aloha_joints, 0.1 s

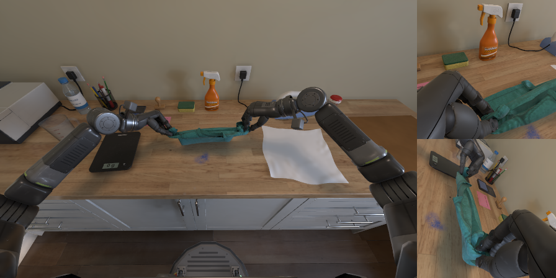R joints 51 46 -42 97 92 -63 -33, 500 -148 1066, 11 26 -96, 39 88 28, 0, tips 15 38 125, 23 51 126, 4 48 126, -13 47 122, -27 49 110. L joints 39 49 -37 104 75 -52 39, 502 149 1048, -7 -67 -74, -99 14 -3, 1, tips 15 -35 125, 17 -51 126, 5 -50 126, -12 -47 122, -28 -49 109. Torso joints 389. Base. Head 0 48. Camera 71 0 1480, 67 0 -74, 0 -100 0
[0.683, 0.852, -0.640, 1.815, 1.306, -0.912, 0.688, 0.01, 0.015, -0.035, 0.125, 0.017, -0.051, 0.126, 0.005, -0.050, 0.126, -0.012, -0.047, 0.122, -0.028, -0.049, 0.109, 0.892, 0.798, -0.726, 1.690, 1.613, -1.105, -0.573, 0.00, 0.015, 0.038, 0.125, 0.023, 0.051, 0.126, 0.004, 0.048, 0.126, -0.013, 0.047, 0.122, -0.027, 0.049, 0.110, 0.389, 0.000, 0.000, 0.000, -0.001, 0.836]

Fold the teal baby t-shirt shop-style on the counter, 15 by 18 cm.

[0.753, 0.818, -0.634, 1.770, 1.306, -0.932, 0.662, 0.00, 0.017, -0.059, 0.115, 0.019, -0.036, 0.120, 0.005, -0.043, 0.122, -0.012, -0.047, 0.122, -0.028, -0.049, 0.109, 0.975, 0.771, -0.738, 1.625, 1.615, -1.115, -0.537, 0.01, 0.018, 0.064, 0.115, 0.019, 0.035, 0.120, 0.005, 0.042, 0.123, -0.013, 0.047, 0.122, -0.027, 0.049, 0.110, 0.389, 0.000, 0.000, 0.000, -0.004, 0.834]
